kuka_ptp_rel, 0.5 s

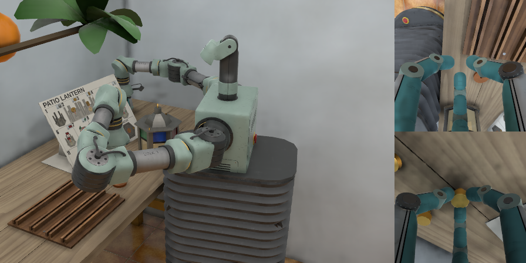R joints 93 46 -95 48 -121 108 54, 601 -476 37, 0 0 -100, -7 100 0, 19, tips 0 -18 145, 15 9 145, -15 9 145. L joints 100 54 -72 133 -115 131 61, 337 234 159, 0 0 -100, 90 44 0, 19, tips 0 18 146, 15 -9 146, -14 -9 147. Torso joints 241. Base. Camera -176 1331 854, 20 -88 -43, -97 -23 1

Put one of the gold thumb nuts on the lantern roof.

R: PTP_REL {A1 12.88, A2 9.35, A3 -6.58, A4 25.12, A5 1.60, A6 6.20, A7 -39.65}
R: GRIP(4.3)
R: SET_middle({middle_x 1.0, middle_y -0.7, middle_z -0.7})
L: PTP_REL {A1 -0.01, A2 -0.01, A3 -0.06, A4 -0.09, A5 -0.04, A6 -0.01, A7 -0.07}
L: GRIP(19.2)
